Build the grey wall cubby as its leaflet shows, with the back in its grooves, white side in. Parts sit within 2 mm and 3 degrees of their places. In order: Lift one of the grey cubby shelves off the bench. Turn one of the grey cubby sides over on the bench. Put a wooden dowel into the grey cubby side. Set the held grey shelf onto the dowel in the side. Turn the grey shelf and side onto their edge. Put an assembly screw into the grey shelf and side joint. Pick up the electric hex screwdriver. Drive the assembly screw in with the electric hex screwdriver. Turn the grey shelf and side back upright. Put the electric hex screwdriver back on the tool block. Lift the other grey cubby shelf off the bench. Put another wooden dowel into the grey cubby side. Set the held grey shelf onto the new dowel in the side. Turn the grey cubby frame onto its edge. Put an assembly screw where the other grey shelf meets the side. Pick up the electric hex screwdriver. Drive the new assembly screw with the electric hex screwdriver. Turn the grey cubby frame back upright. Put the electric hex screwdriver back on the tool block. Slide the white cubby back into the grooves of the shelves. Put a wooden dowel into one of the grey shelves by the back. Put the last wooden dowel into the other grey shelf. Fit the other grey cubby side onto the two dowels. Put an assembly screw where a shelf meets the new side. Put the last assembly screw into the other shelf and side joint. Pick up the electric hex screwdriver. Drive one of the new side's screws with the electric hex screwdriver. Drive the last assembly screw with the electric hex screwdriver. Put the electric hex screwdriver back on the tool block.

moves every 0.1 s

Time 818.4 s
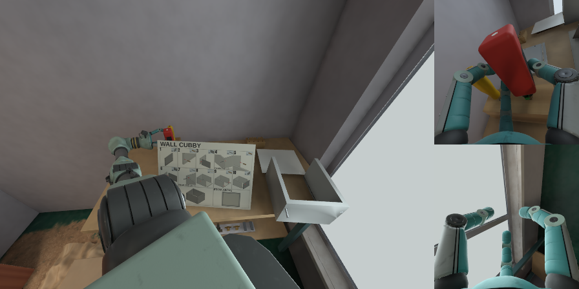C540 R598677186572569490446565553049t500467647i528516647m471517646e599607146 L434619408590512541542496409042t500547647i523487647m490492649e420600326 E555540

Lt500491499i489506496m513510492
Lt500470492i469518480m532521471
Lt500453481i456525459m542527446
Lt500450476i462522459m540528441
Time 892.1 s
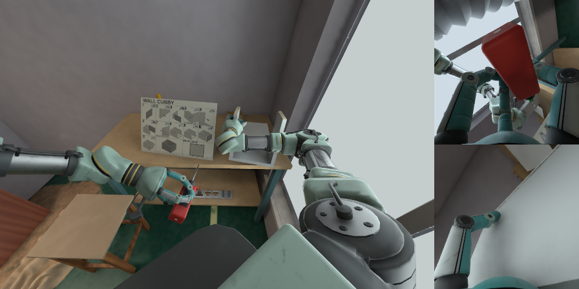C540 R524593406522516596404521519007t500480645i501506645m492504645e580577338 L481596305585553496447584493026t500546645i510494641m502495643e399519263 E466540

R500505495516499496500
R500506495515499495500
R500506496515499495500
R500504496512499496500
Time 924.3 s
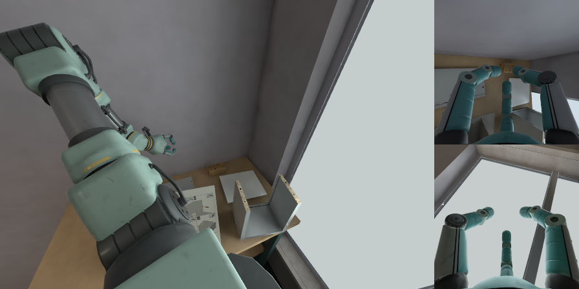C536 R621660211566575491508505600050t500467647i529517647m472516647e585621147 L444606392533564570536423553024t500520647i517490646m483490646e421503325 E557536

B500501429
B501500437
B501500447
B501500459
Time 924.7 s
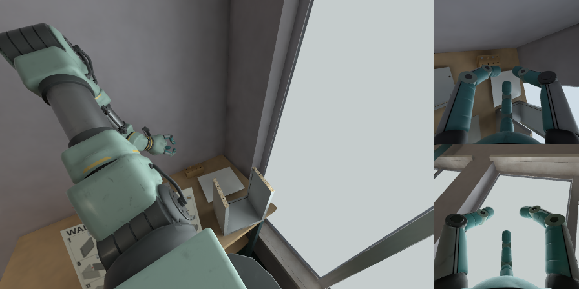C536 R621660211566575491508505600050t500467647i529517647m472516647e585621147 L444606392533564570536423553024t500520647i517490646m483490646e421503325 E557536

B500501472
B500500485
L499499499500500500500
hold
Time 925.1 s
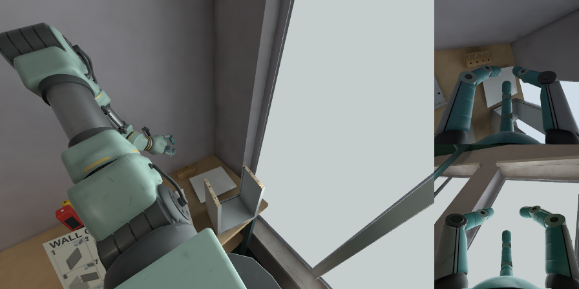C536 R621660211566575491508505600050t500467647i529517647m472516647e584621147 L444606392533564570536423553024t500520647i517490646m483490646e421503325 E557536

L500498498
hold
hold
L504495504500501500500
L509492509499502499500
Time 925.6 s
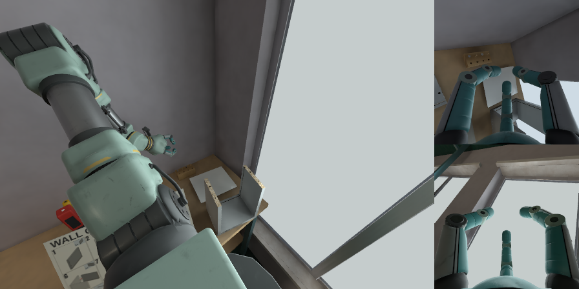C536 R621660211566575491508505600050t500467647i529517647m472516647e585621147 L444606392533564569536423553024t500520647i517490646m483490646e421503325 E557536

L520491518499505497500
L529494523499508496500
L535508521501513495500
L536525515503516494500
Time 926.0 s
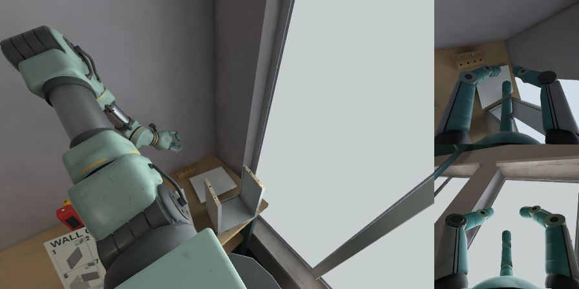C536 R621660212566575491508505600050t500467647i529517647m472516647e584621147 L451605399540563566537423551024t500520647i517490646m483490646e420505327 E557536

L531543503505517494500
L525556493506517494500
L518563484507516495500
L513566478507515496500
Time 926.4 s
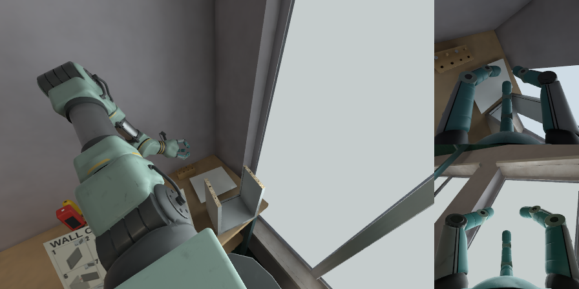C536 R621660211566575491508505600050t500467647i529517647m472516647e585621147 L460619399555557561541418540024t500520647i517490646m483490646e417522335 E557536

L509567474506514496500
L506568472505513496500
L503568472504512495500
L501568472503512495500
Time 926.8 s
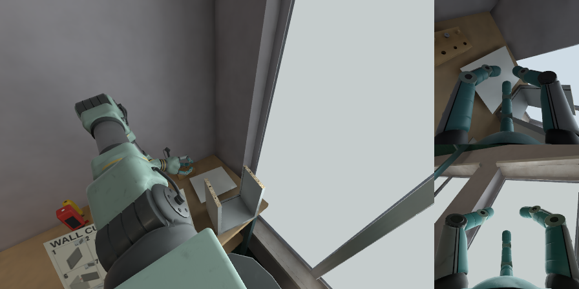C536 R621660211566575491508505600050t500467647i529517647m472516647e585621147 L463640391565551556542414530024t500520647i517490646m483490646e419541343 E557536

L499567472502511494500
L497566472502511494500
L497564472502510494500
L496559473502509494500
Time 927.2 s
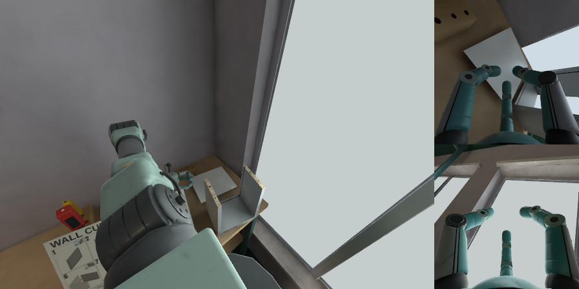C536 R621660211566575491508505600050t500467647i529517647m472516647e585621147 L463658384574546549540411524024t500520647i517490646m483490646e427564348 E557536

L497549477501508495500
L497536482501506496500
L498521489
hold
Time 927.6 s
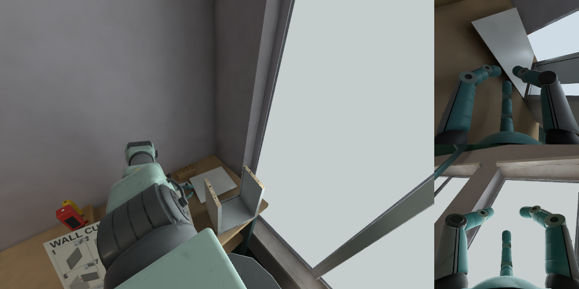C536 R621660211566575491508505600050t500467647i529517647m472516647e585621146 L462674377580541543537409519024t500520647i517490646m483490646e432581346 E557536

L499503497500500499500
hold
hold
L500498499
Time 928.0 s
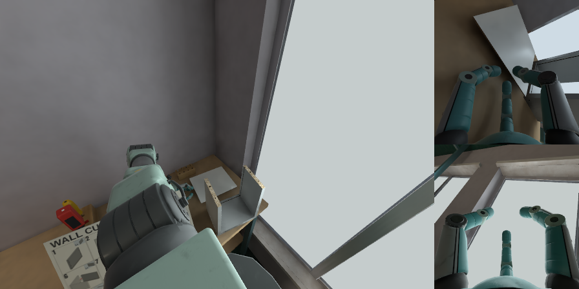C536 R621660211566575491508505600050t500467647i529517647m472516647e585621147 L462675377581541543536409519024t500520647i517490646m483490646e432583346 E557536

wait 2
L502500500
L504503502
L508506504
L511507505
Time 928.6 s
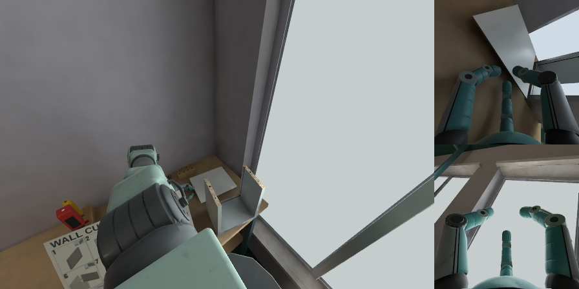C536 R621660211566575491508505600050t500467647i529517647m472516647e585621147 L463676378581541543536409519024t500520647i517490646m483490646e433584346 E557536

L513506506
L514504506500500501500
L515501507
L514499507
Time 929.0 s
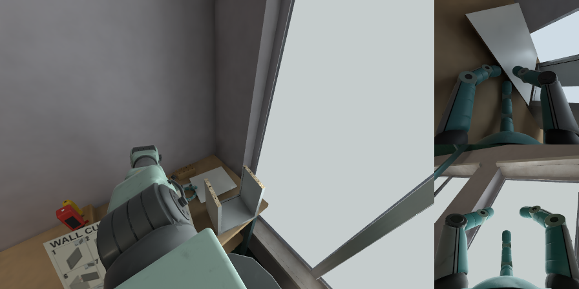C536 R621660211566575491508505600050t500467647i529517647m472516647e584621147 L467678380581541543536409519024t500520647i517490646m483490646e434585346 E557536

L512498506
L510498504
hold
hold
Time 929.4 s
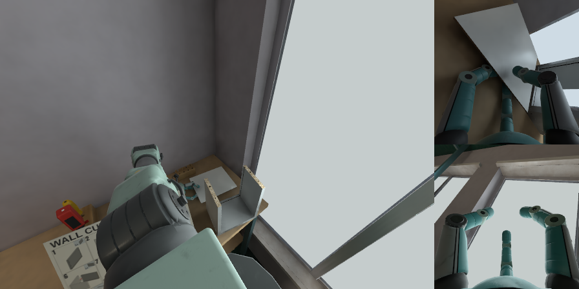C536 R621660211566575491508505600050t500467647i529517647m472516647e584621147 L470678381580541543537409519024t500520647i517490646m483490646e435585347 E557536

hold
hold
Lt500496500i497501500m503501500
Lt500495500i496502500m504502500
Lt500495500
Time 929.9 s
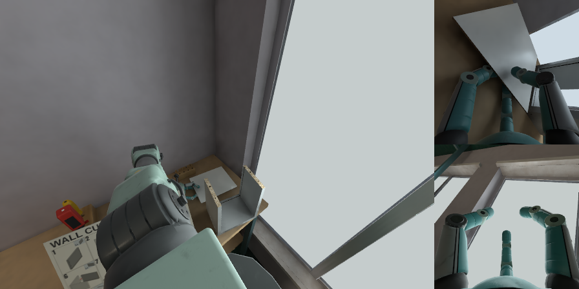C536 R621660211566575491508505600050t500467647i529517647m472516647e584621147 L470678382580541543537409519018t500516647i515491646m485491646e435585347 E557536

Lt500495500i496502500m504502500
Lt500495500i496502500m504502500
Lt500495500i496502500m504502500
Lt500495500i496503500m504503500
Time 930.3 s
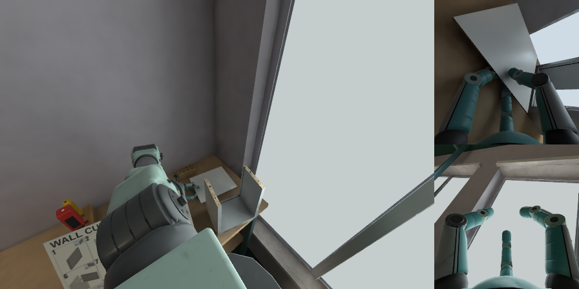C536 R621660211566575491508505600050t500467647i529517647m472516647e584621147 L470678382580541543537409519009t500512647i511493647m489493647e435585347 E557536

Lt500500499i496503500m504503500
Li495503500m505503500
Lt500500499i494504499m506504499
Li494504499m506504499
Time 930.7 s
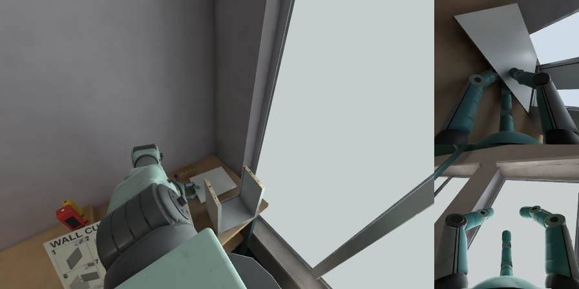C536 R621660211566575491508505600050t500467647i529517647m472516647e584621147 L470678382580541543537409519005t500513647i508495648m492495648e435585347 E557536

Lt500483491i480513484m520513484
Lt500468477i464522461m536521461
Lt500459463i457525439m542525439
Li459524441m541524441
L499499499t500461465i459524442m541524442
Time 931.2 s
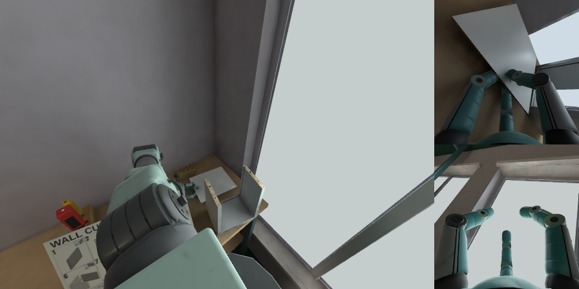C536 R621660211566575491508505600050t500467647i529517647m472516647e584621147 L471677382581541543536409519000t500509644i504496645m496497645e435585347 E557536

Lt500462467m541525443
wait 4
L499499499
hold
hold
L499494499
L499487498
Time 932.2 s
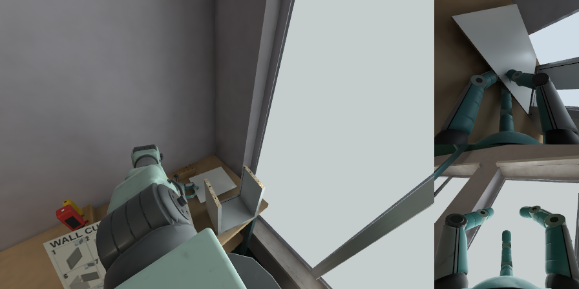C536 R621660211566575491508505600050t500467647i529517647m472516647e584621147 L470677382581541543536409519000t500509644i504496645m496497645e435585347 E557536

L500474499
L502463500
L506455502
L510451504499501502500
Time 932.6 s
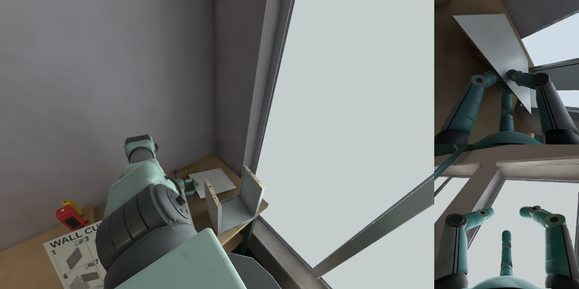C536 R621660211566575491508505600050t500467647i529517647m472516647e584621147 L471667382580541543537409520000t500509644i504497645m495497645e432575348 E557536

L514449507497501505500i459524443m541524443
L517449508495501508500i459524444
L519448509493500512500t500462466
L520448508492501515500
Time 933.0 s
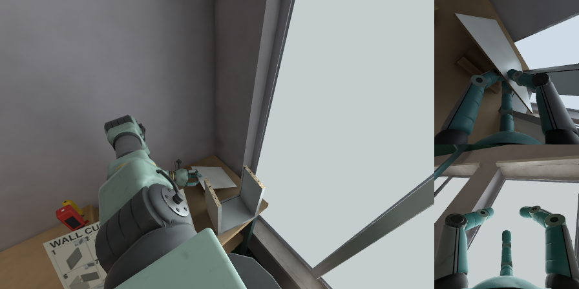C536 R621660211566575491508505600050t500467647i529517647m472516647e584621146 L476653385576550541544414524000t500510645i504497645m495498645e425557347 E557536

L520447508491501516500
L519448508491501516500
L518448508492500515500
L517449509494500514500
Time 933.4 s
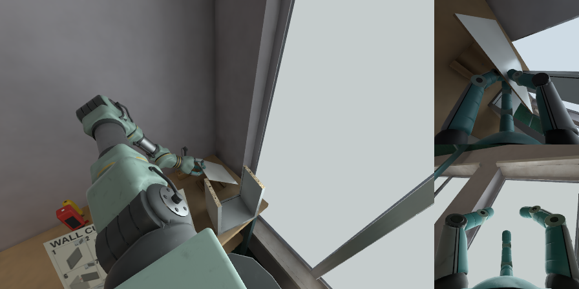C536 R621660211566575491508505600050t500467647i529517647m472516647e585621147 L482639388567566535558425531000t500510645i504497645m495498645e419540342 E557536

L515453510497500514500
L514458511500500514500
L511467514505501514500
L509475516510502515500e491502493
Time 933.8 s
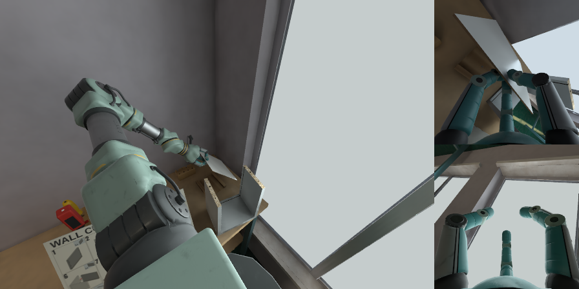C536 R621660211566575491508505600050t500467647i529517647m472516647e584621147 L486627392556575535569434531000t500510645i504497645m495498645e420529340 E557536

L507479520515503517500e488513494
L506477525518504520500e492515498
L506471528519504522500
L507465529518505524500
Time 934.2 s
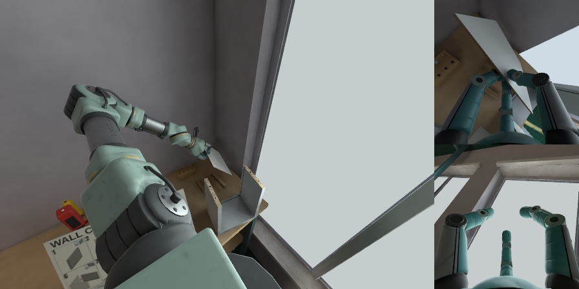C536 R621660211566575491508505600050t500467647i529517647m472516647e585621147 L487622398544578544580444519000t500510645i504497645m495498645e417532339 E557536

L509460526515507525500
L510457522512509525500
L511454516509511525500
L512452509506513524500
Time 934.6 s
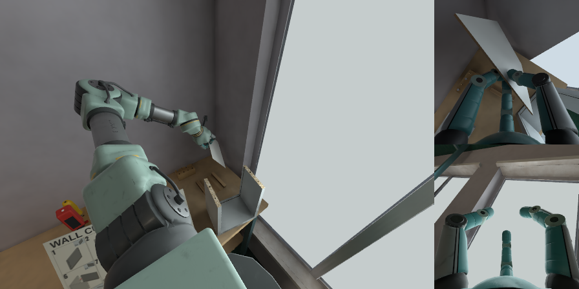C536 R621660211566575491508505600050t500467647i529517647m472516647e584621146 L490609407526581553595468504000t500510645i504497645m495498645e421529341 E557536

L513451502503515524500m541523444
L515451495500517523500
L517452488497519522500
L518453482496521520500
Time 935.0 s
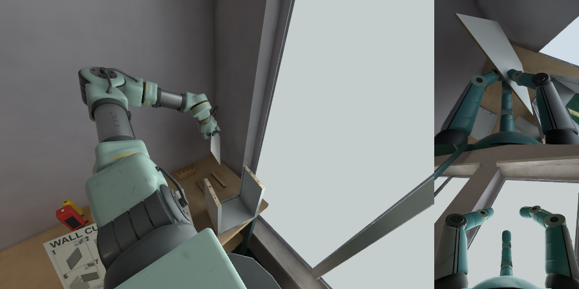C536 R621660211566575491508505600050t500467647i529517647m472516647e584621146 L493597407515585551599489489000t500510645i504497645m495498645e427522343 E557536

L519455476494523519500
L519457471493524517500
L519459467492525516500
L519461464491525515500
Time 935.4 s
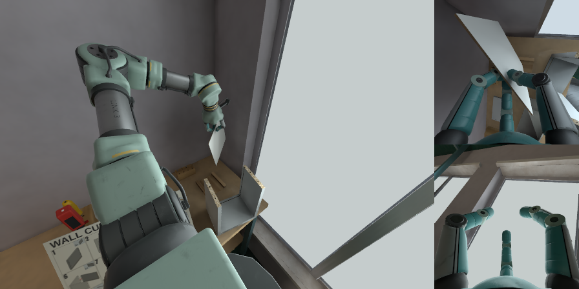C536 R621660211566575491508505600050t500467647i529517647m472516647e584621146 L499583398509591541593507463000t500510645i504497645m495498645e434511341 E557536

L518463462490525514500
L517465460489526512500
L517466458488526511500
L516467456487526510500
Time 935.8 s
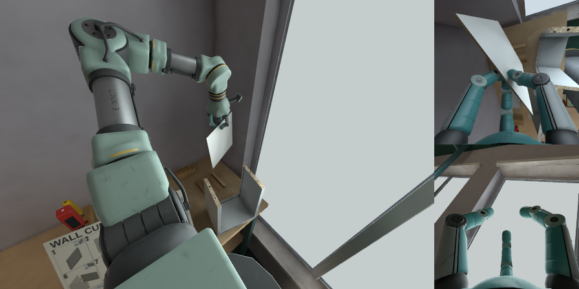C536 R620660211566575491508505600050t500467647i529517647m472516647e584621147 L504573386505596528578513439000t500510645i504497645m495498645e440501338 E557536

L516468455486526509500
L516470453486527508500
L515471454485526507500
L514472455485526505500
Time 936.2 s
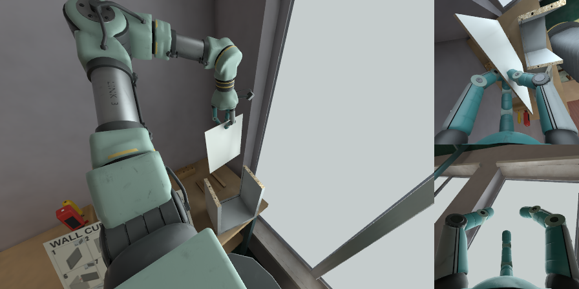C536 R620660211566575491508505600050t500467647i529517647m472516647e584622147 L509564373502599513558509419000t500510645i504497645m495498645e444494335 E557536

L512476461486522504500
L509481469489517503500
L506487479493511502500
L502492488496506501500
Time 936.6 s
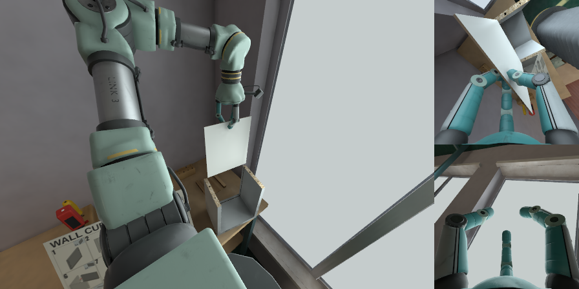C536 R620660211566575491508505600050t500467647i529517647m472516647e584622147 L512559363500600502542501409000t500510645i504497645m495498645e448491333 E557536

hold
hold
hold
hold
L500501499501500500500
